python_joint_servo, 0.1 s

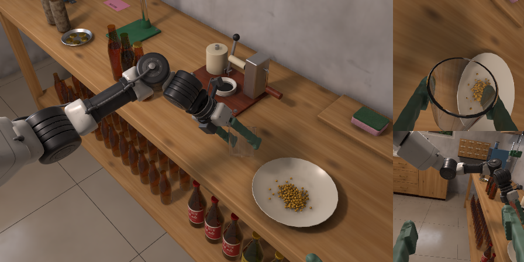R joints 44 66 -12 122 -50 42 -135, 423 -216 362, 2 98 -20, 95 5 30, 124. L joints 72 16 -25 62 -67 -40 -78, 782 169 121, 49 -39 -78, 11 -86 50, 74. Torso joints 533. Camera 209 -291 904, 46 53 -71, 74 -68 -2
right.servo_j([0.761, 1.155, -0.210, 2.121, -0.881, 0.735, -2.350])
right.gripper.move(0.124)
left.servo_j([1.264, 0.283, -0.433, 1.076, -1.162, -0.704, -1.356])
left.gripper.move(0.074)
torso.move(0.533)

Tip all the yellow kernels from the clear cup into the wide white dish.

left.servo_j([1.220, 0.379, -0.458, 1.182, -1.135, -0.667, -1.470])
left.gripper.move(0.072)
